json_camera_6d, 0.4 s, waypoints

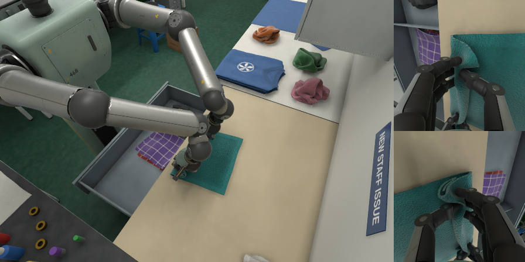R -56 144 859, -27 38 88, -83 -56 -1, 5, tips 0 -8 141, 23 2 144, 0 15 148, -23 7 146. L 20 15 944, -31 40 86, 81 58 3, 6, tips 0 8 141, 23 -5 144, 0 -15 147, -23 -8 146. Base. Camera 1592, -4 -59 -81
{"right": {"position": [-0.056, 0.144, 0.859], "rotation": [-0.492, 0.734, -0.469, -0.826, -0.563, -0.014], "gripper": 0.005, "thumb": [0.000, -0.008, 0.141], "index": [0.023, 0.002, 0.144], "middle": [0.000, 0.015, 0.148], "ring": [-0.023, 0.007, 0.146]}, "left": {"position": [0.020, 0.015, 0.944], "rotation": [0.490, -0.707, 0.510, 0.813, 0.581, 0.025], "gripper": 0.006, "thumb": [0.000, 0.008, 0.141], "index": [0.023, -0.005, 0.144], "middle": [0.000, -0.015, 0.147], "ring": [-0.023, -0.008, 0.146]}, "base": [0.000, 0.000, 0.000]}

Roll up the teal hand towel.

{"right": {"position": [-0.060, 0.142, 0.858], "rotation": [-0.495, 0.733, -0.467, -0.820, -0.572, -0.029], "gripper": 0.001, "thumb": [0.000, 0.007, 0.133], "index": [0.023, -0.004, 0.141], "middle": [0.000, -0.003, 0.141], "ring": [-0.023, -0.003, 0.141]}, "left": {"position": [0.018, 0.012, 0.944], "rotation": [0.485, -0.708, 0.513, 0.810, 0.585, 0.041], "gripper": 0.000, "thumb": [0.000, -0.006, 0.134], "index": [0.023, 0.002, 0.141], "middle": [0.000, 0.000, 0.141], "ring": [-0.023, 0.002, 0.141]}, "base": [0.000, 0.000, 0.000]}
